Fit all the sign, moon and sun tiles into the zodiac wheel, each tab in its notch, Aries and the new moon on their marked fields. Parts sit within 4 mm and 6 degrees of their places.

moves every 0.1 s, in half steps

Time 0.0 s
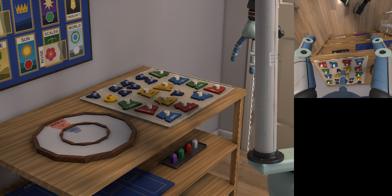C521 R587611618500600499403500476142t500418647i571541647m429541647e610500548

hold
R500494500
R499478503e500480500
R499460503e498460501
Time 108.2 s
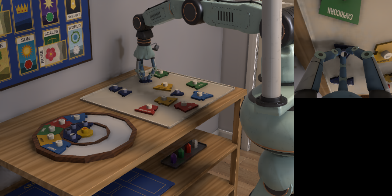C521 R494664737500600499535499406014t500487647i515509646m487508647e546575673

R500486500
R496472493
R493462481
R485456457
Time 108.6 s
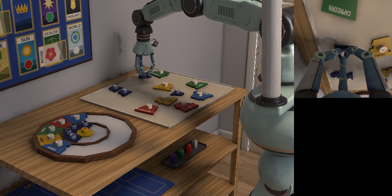C521 R493657734500600499535499406014t500487646i515509646m487508647e545568672

R476458428500498500500
R467470405500496500500
R463484391
R461494388499498498500i488493494m513493493
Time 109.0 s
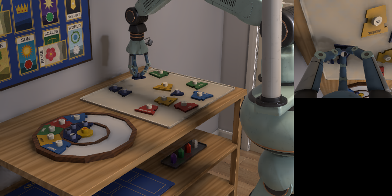C521 R486652713500600499537500407014t500487646i515509646m487508647e541547663

R462498389499496498500
R461500385
R462500387500496500500
R461500388
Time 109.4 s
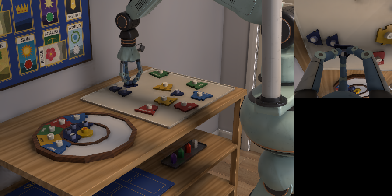C521 R478652688500600500539500408014t500487646i515509646m487508647e536537650

R460500386498496501500
R461500388
R460500386498498501500
R461500388499496498500
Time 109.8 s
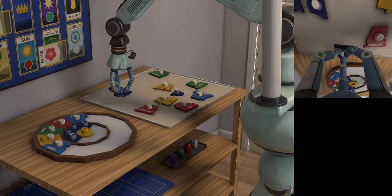C521 R469652663500600500541500409014t500487646i515509646m487508647e531532638

R460500386
R461500388498498501500
R461500388498496501500
R462500389
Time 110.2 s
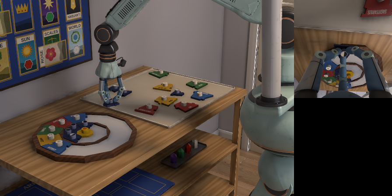C521 R461652639500600500544499410014t500487647i515509646m487508647e526532625

R461502388500496500500
R463506391
R466514401498498501500
R474520424
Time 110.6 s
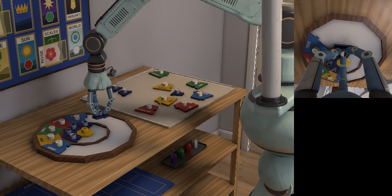C521 R453654616500600500545500411014t500487646i515509646m487508647e521535612

R483524454
R492524479
R497518492500498500500
R499510498
